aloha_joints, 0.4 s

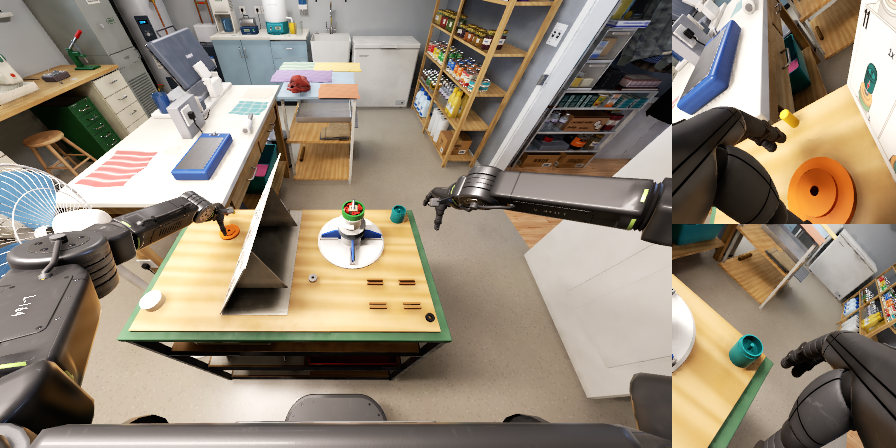R joints 105 56 -125 103 -123 44 -115, 574 -276 206, 0 0 -100, 100 0 0, 80, tips 13 -7 104, 20 85 105, 5 86 105, -8 34 55, -18 33 50. L joints 70 42 -99 51 62 -33 49, 664 396 68, 1 -1 -100, -95 -31 -1, 81, tips 12 8 104, 20 -87 105, 6 -87 106, -9 -34 56, -18 -33 50. Torso joints 850. Base. Head 0 49. Camera 133 -2 668, 66 0 -75, 0 -100 0
[1.230, 0.740, -1.729, 0.898, 1.081, -0.576, 0.863, 1.00, 0.012, 0.008, 0.104, 0.020, -0.087, 0.105, 0.006, -0.087, 0.106, -0.009, -0.034, 0.056, -0.018, -0.033, 0.050, 1.841, 0.983, -2.175, 1.798, -2.139, 0.768, -2.014, 0.99, 0.013, -0.007, 0.104, 0.020, 0.085, 0.105, 0.005, 0.086, 0.105, -0.008, 0.034, 0.055, -0.018, 0.033, 0.050, 0.850, 0.000, 0.000, 0.000, -0.002, 0.848]

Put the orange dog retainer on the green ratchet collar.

[1.206, 0.709, -1.728, 0.844, 1.064, -0.561, 0.886, 1.00, 0.012, 0.009, 0.104, 0.020, -0.087, 0.105, 0.006, -0.087, 0.106, -0.009, -0.034, 0.055, -0.018, -0.033, 0.050, 1.845, 0.985, -2.182, 1.798, -2.136, 0.768, -2.016, 1.00, 0.013, -0.007, 0.105, 0.020, 0.086, 0.105, 0.005, 0.086, 0.105, -0.008, 0.034, 0.055, -0.018, 0.033, 0.050, 0.850, 0.000, 0.000, 0.000, 0.000, 0.848]
